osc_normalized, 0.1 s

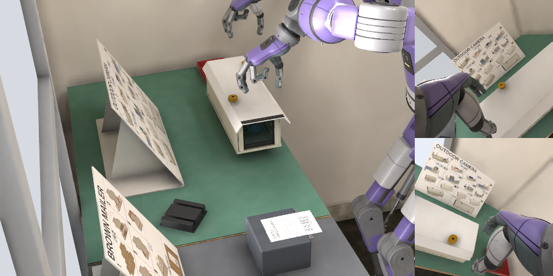R 416 -288 188, 0 0 -100, 98 -22 0, 69, tips 15 5 124, 24 89 125, 6 89 125, -10 40 66. L 466 35 179, 1 0 -100, -99 14 -1, 69, tips 15 -5 124, 24 -89 126, 6 -89 125, -10 -40 66. Base. Camera 900 1457 959, -17 -83 -53, -97 23 -6

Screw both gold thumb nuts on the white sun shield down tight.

[-0.016, -0.064, 0.043, -0.001, -0.006, 0.094, -0.46, 0.000, 0.000, 0.000, 0.000, 0.000, 0.000, 0.000, 0.000, 0.000, 0.000, 0.000, 0.000, -0.079, 0.098, 0.044, 0.003, 0.001, 0.045, -0.46, 0.000, 0.000, 0.000, 0.000, 0.000, 0.000, 0.000, 0.000, 0.000, 0.000, 0.000, 0.000, 0.000, 0.000, 0.000]
